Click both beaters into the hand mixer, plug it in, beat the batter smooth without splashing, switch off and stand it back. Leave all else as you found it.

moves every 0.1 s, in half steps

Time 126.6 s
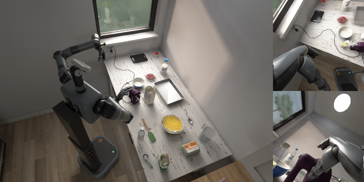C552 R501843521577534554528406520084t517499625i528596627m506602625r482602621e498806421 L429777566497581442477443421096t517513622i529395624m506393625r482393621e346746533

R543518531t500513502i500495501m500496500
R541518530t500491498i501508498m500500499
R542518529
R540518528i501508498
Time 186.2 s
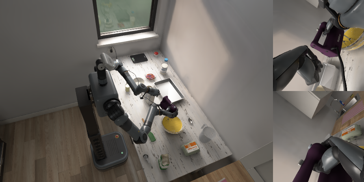C552 R612824457580498561561505421027t516518624i525563623m506559624r484581621e523797372 L570826495541587529409534524000t523457581i523453624m506456575r487459567e469783554

R478496452r497493500e485490456
R491496449r497493499e489486457
R500496453r497493499e493484463
R506496459r497493500e497484470
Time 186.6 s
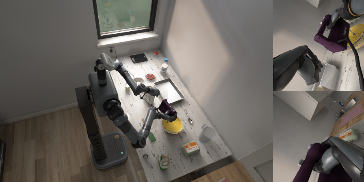C552 R609824446579498561561505421027t516518624i525563623m506559624r484581620e521795364 L570826495541587529409535524000t523457581i523453624m506456575r487459567e469782554

R513496464r497494500e500486476
R519494469r497494500e502486481
R516494475r497493500e503488488
R508494484r497493500e503492493
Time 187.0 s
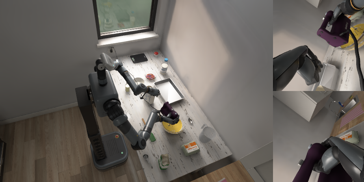C552 R612824440580497561561505421027t516518624i525563623m506559624r484581621e521792360 L570826495541587529409535524000t523457581i523453624m506456575r487459567e469782554

Rr497493500e502496496
Rr497493500
Rr497493499
R497496501r497493499
